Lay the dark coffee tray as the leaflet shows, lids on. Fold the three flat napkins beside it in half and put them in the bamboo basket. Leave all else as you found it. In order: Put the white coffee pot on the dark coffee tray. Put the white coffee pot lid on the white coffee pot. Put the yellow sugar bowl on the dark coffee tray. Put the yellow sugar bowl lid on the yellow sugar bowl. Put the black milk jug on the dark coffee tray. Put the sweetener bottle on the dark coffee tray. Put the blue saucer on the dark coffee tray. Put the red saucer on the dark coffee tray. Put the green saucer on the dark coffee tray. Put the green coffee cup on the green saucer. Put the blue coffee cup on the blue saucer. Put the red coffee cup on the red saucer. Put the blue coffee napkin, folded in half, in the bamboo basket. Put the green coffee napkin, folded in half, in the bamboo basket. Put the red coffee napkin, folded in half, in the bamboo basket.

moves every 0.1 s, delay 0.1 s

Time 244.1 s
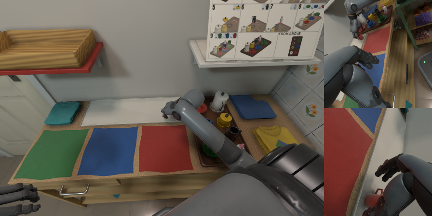C548 R517643367524590537404515525074t517502624i528592625m506592625r487540566e581615277 L408606255500600500421500439096t517513622i529394623m506393625r482393621e404591166 E472548

R504500503503483502500
R503500503502483502500
R503501504502482502500
R504501505503482503500
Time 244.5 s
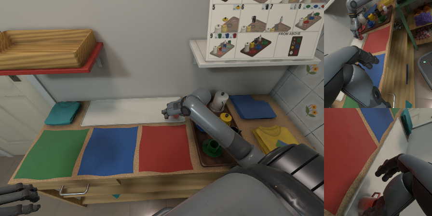C548 R517643368512589544401512502074t517502624i528592625m506592625r487540566e586612278 L408606255500600500421500439096t517513622i529394623m506393625r482393621e404591166 E472548

R504501504503482503500
R504501504502482502500
R504501504502482502500
R504500504503483502500
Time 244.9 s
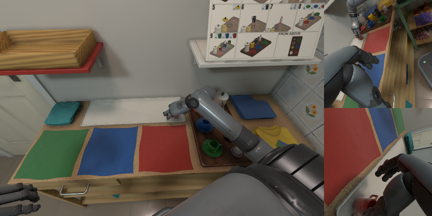C548 R519643370497587549404510475074t517502624i528592625m506592625r487540566e591608281 L408606255500600500421500439096t517513622i529394623m506393625r482393621e404591166 E472548

R503500504503483502500
R503500505502482502500
R504500505502482503500
R504501505503482503500
